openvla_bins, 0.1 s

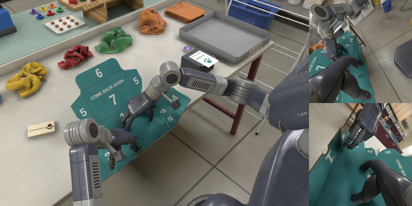R -59 76 985, -8 63 77, -89 30 -33, 81, tips 14 -1 124, 23 95 125, 7 96 126, -10 41 65, -21 40 58. L -103 177 855, -2 74 67, -64 51 -58, 84, tips 15 3 124, 24 -97 125, 6 -96 125, -10 -41 66, -22 -40 60. Base. Camera 1555, 0 -72 -69

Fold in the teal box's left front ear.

128 128 128 128 128 128 216 128 128 128 128 128 128 128 128 128 128 128 128 128 128 128 127 128 128 128 128 128 224 128 128 128 128 128 128 128 128 128 128 128 128 128 128 128 128 128 128
